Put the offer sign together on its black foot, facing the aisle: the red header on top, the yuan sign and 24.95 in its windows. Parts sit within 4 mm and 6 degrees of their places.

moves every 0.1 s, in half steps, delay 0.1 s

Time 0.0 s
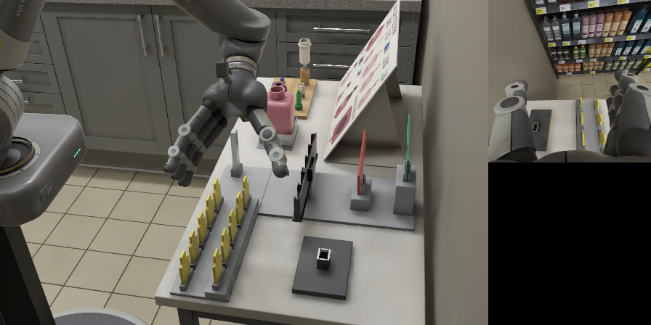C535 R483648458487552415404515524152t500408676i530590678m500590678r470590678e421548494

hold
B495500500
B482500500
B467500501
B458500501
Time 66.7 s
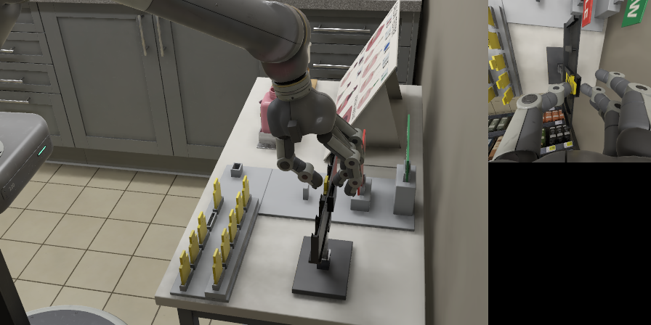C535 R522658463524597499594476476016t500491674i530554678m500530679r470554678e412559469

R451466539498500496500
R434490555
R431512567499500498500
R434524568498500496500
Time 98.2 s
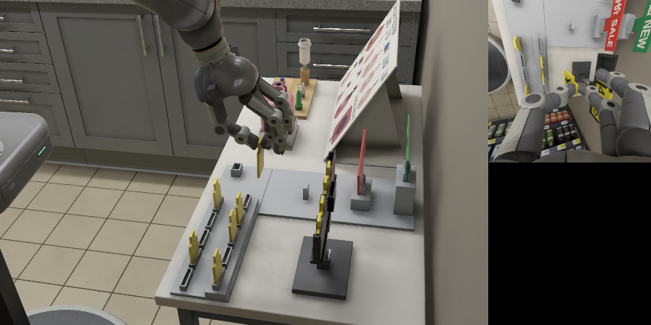C535 R496650485532595498592468476000t500499671i530554678m500521681r470554678e386541482

R593454503
R591470499
R584486498
R565504498
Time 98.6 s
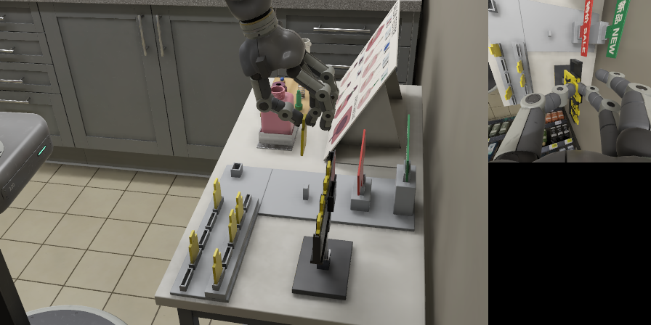C535 R517640486532595498592469476000t500499671i530554678m500521681r470554678e400548479

R543514499
R521510497
hold
hold
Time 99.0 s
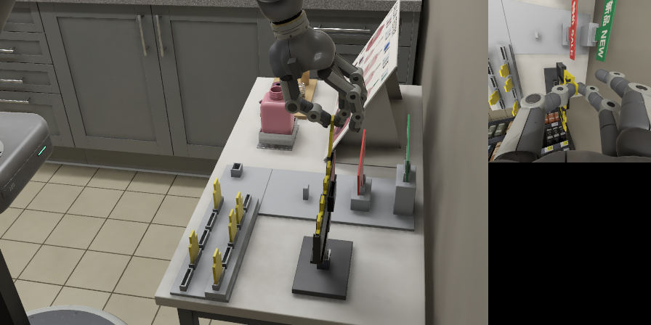C535 R527642485532595498592468476000t500499671i530554678m500521681r470554678e409554479

hold
R497508499500498496500
R496516500499498494500
R496520500500498496500
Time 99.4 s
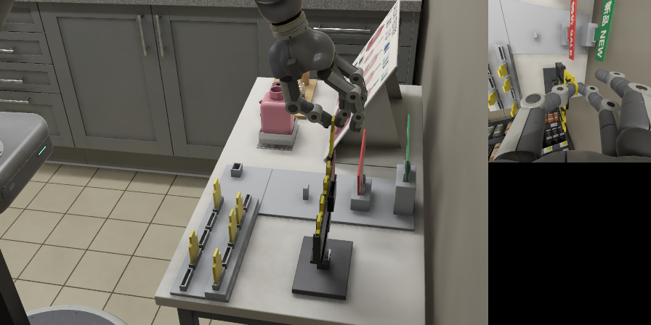C535 R527643485534594498591467477000t500499671i530554678m500521681r470554678e408554478

R500524500
R502538499500500500500
R500550500
R500552500500502500500
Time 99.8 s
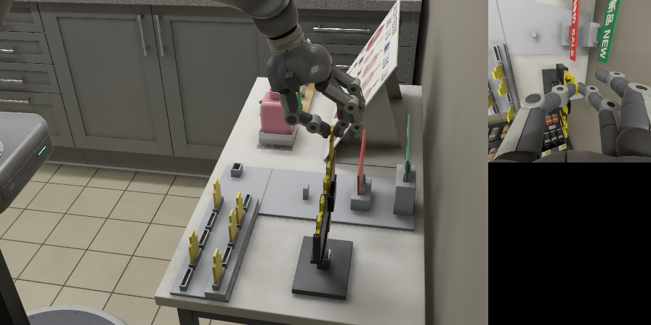C535 R527649485535593498591465477000t500499671i530554678m500521681r470554678e409554478

R500546500
R500532500e510510493
R500518500e506506493
Re503502497
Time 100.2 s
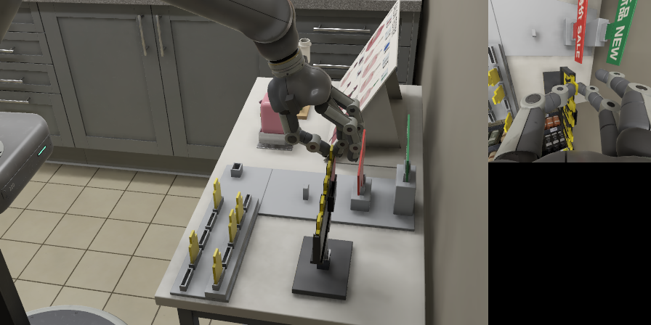C535 R527659485535594498591465476000t500499671i530554678m500521681r470554678e412556477

hold
R498500501
hold
hold
hold
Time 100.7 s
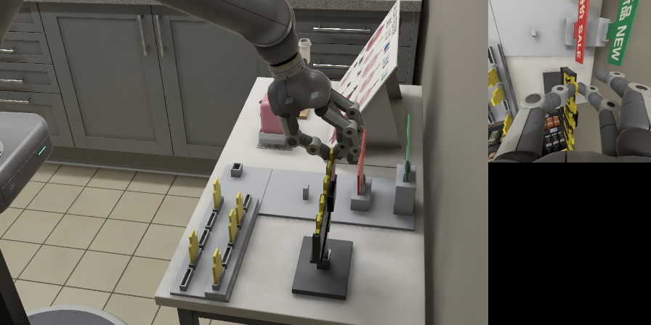C535 R527659485535593498591465476000t500499671i530554678m500521681r470554678e412557477

Rt500493503m500509500
Rt500490505m500508500
Rt500488506m500508499
Rt500495502m500505499
Rt500500499m500502498
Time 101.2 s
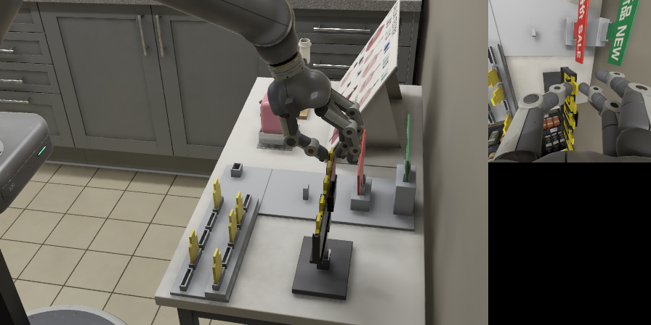C535 R527659485535593498591465476014t500491675i530554678m500528681r470554678e412557477

Rm500501498
hold
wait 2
R504472505m500500499
R510450513
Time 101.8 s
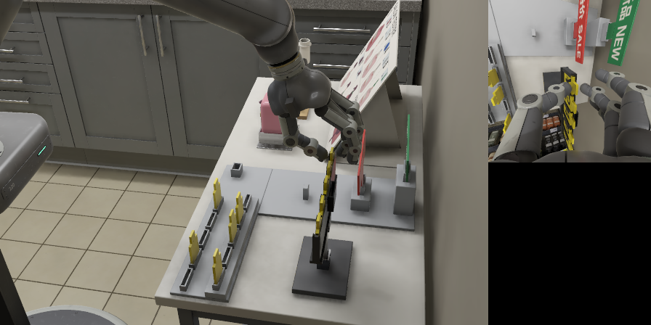C535 R527659485535593498591465476015t500492674i530554678m500530679r470554678e412557477

R528454538
R547478562500502500500
R556502574
R554518574
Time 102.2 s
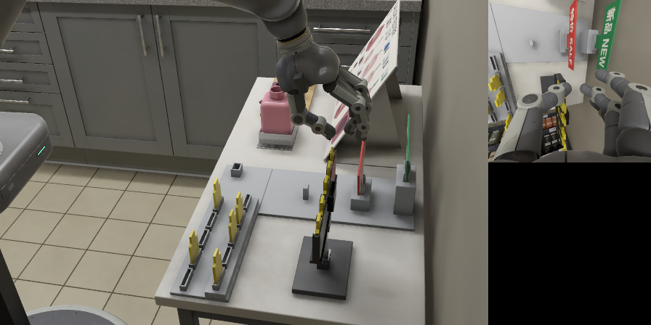C535 R533651493535593498591465476015t500492674i530554678m500530678r470554678e415558481

R548536564
R542554556501500497500
R532564543
R518562527
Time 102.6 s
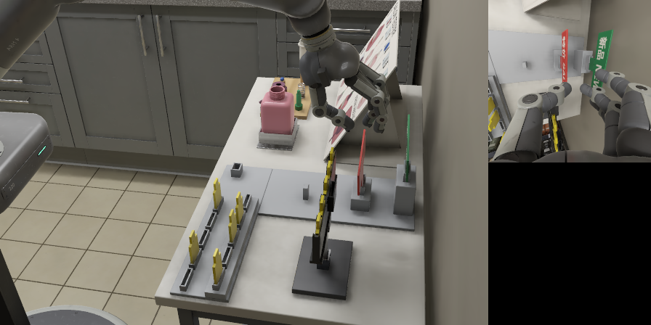C535 R544659508535594498591465475015t500492674i530554678m500530678r470554678e426568488

R507554512
R500542504
R497524499
R497508499
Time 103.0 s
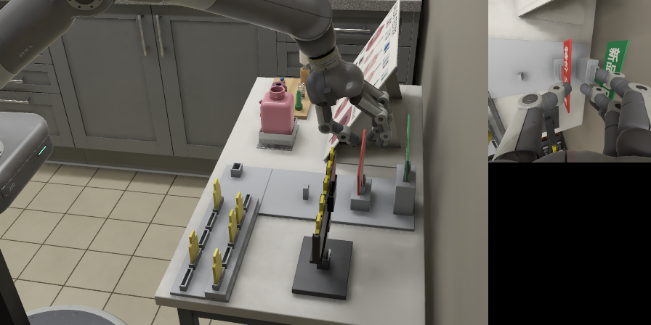C535 R546671512536593498590465475015t500492674i530554678m500530678r470554678e431574491

hold
hold
R501524497
R501546497
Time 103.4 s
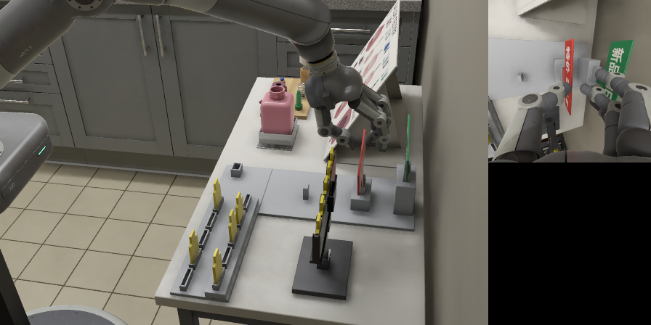C535 R546672511536593498590465475015t500492674i530554678m500530678r470554678e431574490

R502548499e513518494
R502530499499500498500e508512494
R501514497
hold
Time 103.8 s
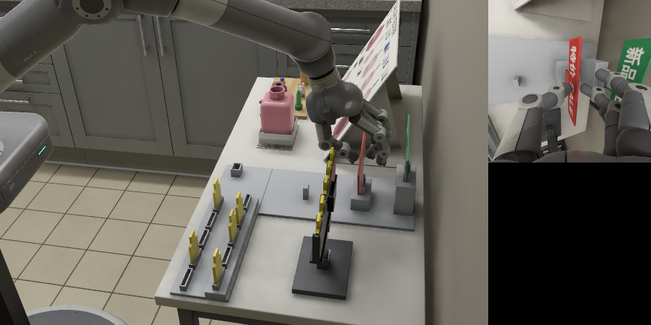C535 R546680511536593498590464475015t500492674i530554678m500530678r470554678e433577490

hold
hold
Rt500510494m500494502
hold
Rm500494501
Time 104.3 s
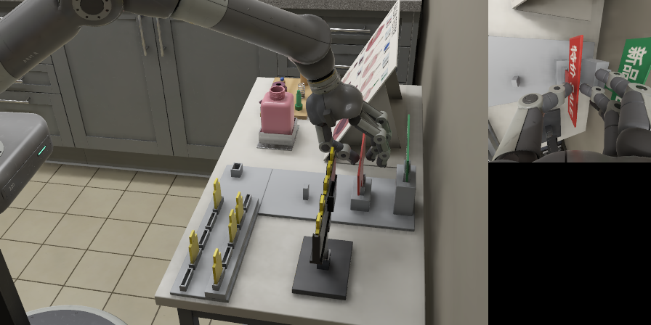C535 R547681511537593498590464476009t500496672i530554678m500528679r470554678e433578490

Rm500491499
Rm500490499
Rm500491499
Rm500491499
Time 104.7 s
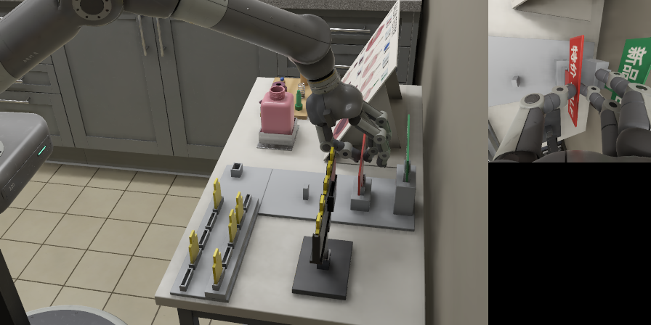C535 R547681511537593498590464476000t500500669i530554678m500522680r470554678e433578490

Rt500501500m500489498
hold
Rt500502500
Rt500502500
hold
R498498501
R498470501
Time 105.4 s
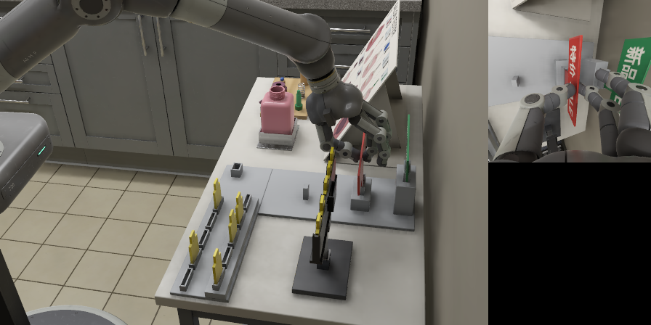C535 R547680511537593498590464476000t500499671i530554678m500520681r470554678e433577490

R499438498
R497410488
R491402474
R484406454
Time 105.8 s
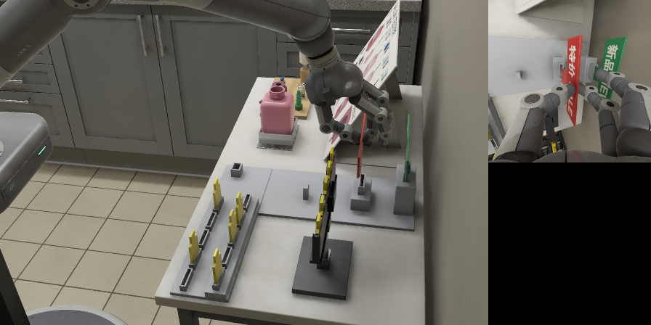C535 R546666509537593498590464476000t500498671i530554678m500519681r470554678e430573489

R476416436501500502500
R473426424
R472432421
R471434419502500504500
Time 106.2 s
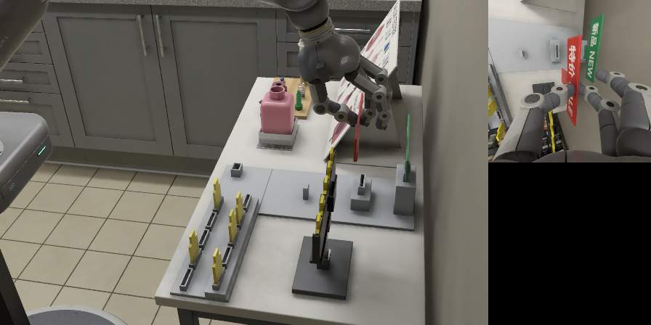C535 R541648495536593498590464475000t500498671i530554678m500519681r470554678e421564483

R469436415
R466444412
R460454413499500503500
R457472416e463482466
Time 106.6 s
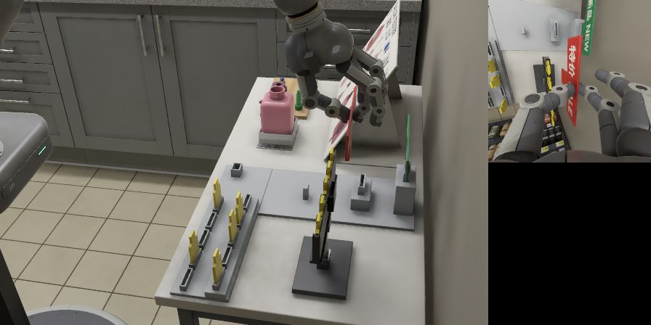C535 R533635476535594499591465475000t500498671i530554678m500519681r470554678e412557476

R458490424
R465506441501500502500
R477514462
R490510482
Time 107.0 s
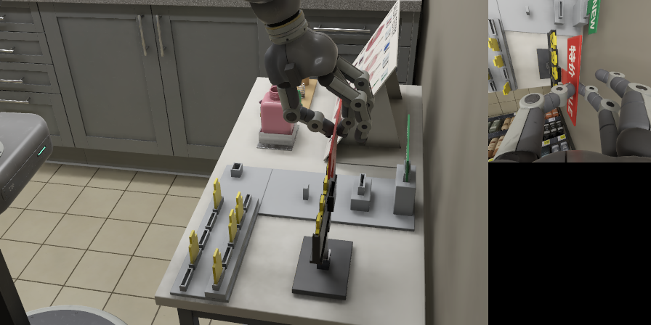C535 R525633462534594499591466475000t500498671i530554678m500519681r470554678e404553470

R498504495
hold
hold
R500516500499500498500
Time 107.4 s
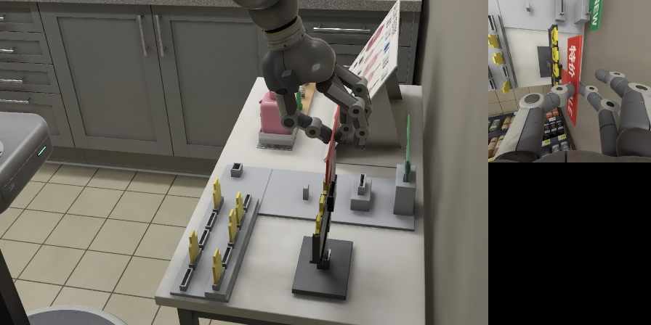C535 R524634460534594499591467475000t500498671i530554678m500519681r470554678e404553469

R500532500498500495500
R500528500
R498516501
R500516500
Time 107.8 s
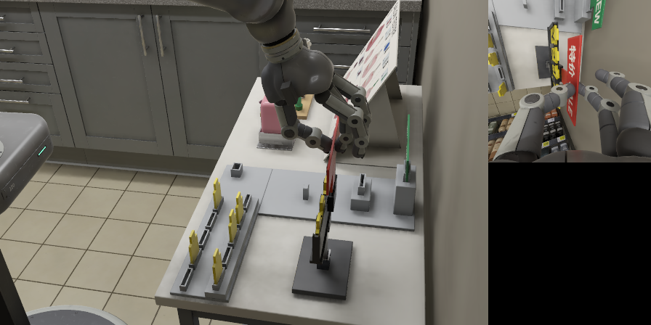C535 R525639460536593498590464476000t500498671i530554678m500519681r470554678e403553469

R500520500
R500528500
R500532500
R500526500
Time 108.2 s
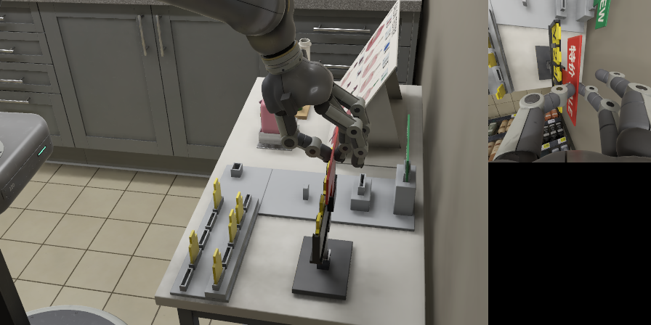C535 R524645460536593498590464476000t500498671i530554678m500519681r470554678e404554469

R500516500
hold
hold
hold
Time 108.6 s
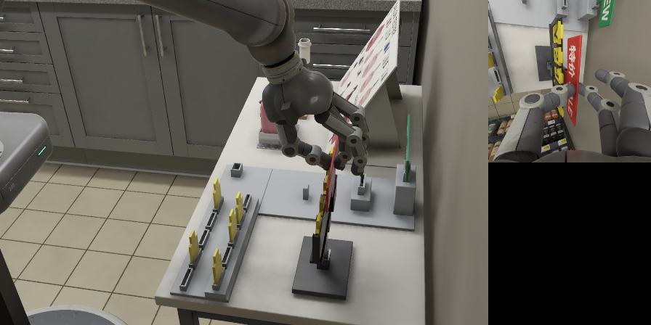C535 R525648460536593498590464476000t500498671i530554678m500519681r470554678e405554468

Rt500484504m500499500
Rm500499500
Rt500484503m500501500
Rt500484502m500501500
